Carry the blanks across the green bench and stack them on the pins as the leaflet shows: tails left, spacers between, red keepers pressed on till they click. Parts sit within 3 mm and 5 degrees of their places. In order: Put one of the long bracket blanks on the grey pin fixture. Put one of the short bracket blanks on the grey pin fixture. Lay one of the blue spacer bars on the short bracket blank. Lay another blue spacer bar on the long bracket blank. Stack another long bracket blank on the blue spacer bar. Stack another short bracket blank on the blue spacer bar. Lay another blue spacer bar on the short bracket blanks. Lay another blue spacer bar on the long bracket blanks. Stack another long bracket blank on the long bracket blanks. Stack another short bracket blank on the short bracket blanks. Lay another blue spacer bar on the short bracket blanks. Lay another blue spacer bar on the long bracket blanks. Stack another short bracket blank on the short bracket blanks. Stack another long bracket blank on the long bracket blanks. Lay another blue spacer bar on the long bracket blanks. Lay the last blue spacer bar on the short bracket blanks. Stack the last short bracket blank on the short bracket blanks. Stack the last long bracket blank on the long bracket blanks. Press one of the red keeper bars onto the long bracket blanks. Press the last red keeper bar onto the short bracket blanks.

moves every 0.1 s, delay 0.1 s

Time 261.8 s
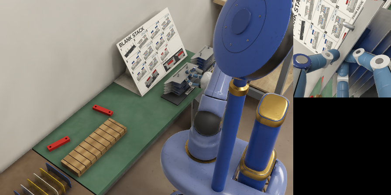C544 R550817617419513557510599490009t500486646i510506645m490507645e585731568

hold
Rm498500500
hold
R505500496i502502501
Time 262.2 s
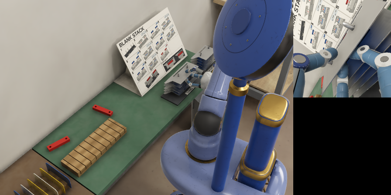C544 R550817617419514558510599490017t500484647i516508646m487509646e585731567

R514499490t500498500i503503501m497500500
R517490486500497498500t500493500i507506501m492503500
R513477486500492495500t500488500i509506500m486506500
R498472488500488492500t500486500i510506500m484508500
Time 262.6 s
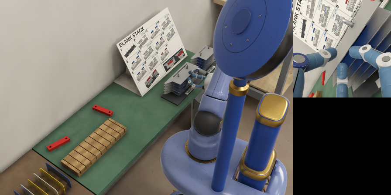C544 R555816614419515556511599491024t500481647i519511647m483510646e587729565

R479474490500485490500m491506500
R465479491501484489500i503502500m497503500
R459485490501484489500t500498500
R458490490500484489500
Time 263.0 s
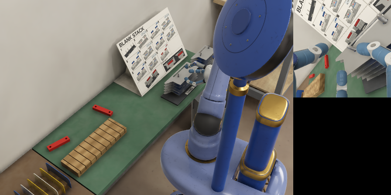C544 R545805608411528537529596496050t500468647i528517647m470517646e575716552

R458492491500485489500
R457492491501485488500
R457492490502485487500
R457493490502486487500
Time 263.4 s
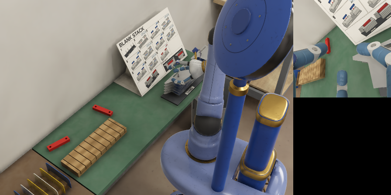C544 R526802603412544517545589505050t500467647i528517647m471517646e565710543

R457494491502486488500
R457494490502486487500
R457494490502486487500
R457495490503487487500
